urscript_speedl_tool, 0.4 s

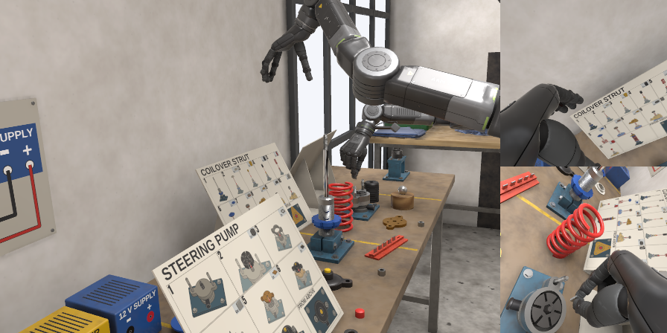R 343 422 1600, -8 99 11, -68 3 -74, 0, tips 15 40 124, 16 53 125, 6 45 63, -10 43 56, -22 41 51. L 103 65 1317, 0 100 0, 88 0 -47, 96, tips 15 12 123, 21 -106 124, 4 -106 125, -13 -107 122, -28 -104 102. Base. Camera 567, -1 23 97, 100 5 0

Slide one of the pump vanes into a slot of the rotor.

speedl(in_tool([-0.013, -0.014, 0.070, -0.01, -0.03, -0.22]), a=5) # right
rq_move(255) # right
set_thumb([0.000, 0.000, 0.000]) # right
set_index([0.000, 0.000, 0.000]) # right
set_middle([0.000, 0.000, 0.000]) # right
set_ring([0.000, 0.000, 0.000]) # right
set_little([0.000, 0.000, 0.000]) # right
speedl(in_tool([0.000, 0.000, 0.000, 0.00, 0.00, 0.00]), a=5) # left
rq_move(0) # left
set_thumb([0.000, 0.000, 0.000]) # left
set_index([0.000, 0.000, 0.000]) # left
set_middle([0.000, 0.000, 0.000]) # left
set_ring([0.000, 0.000, 0.000]) # left
set_little([0.000, 0.000, 0.000]) # left
set_base([0.000, 0.000, 0.000])
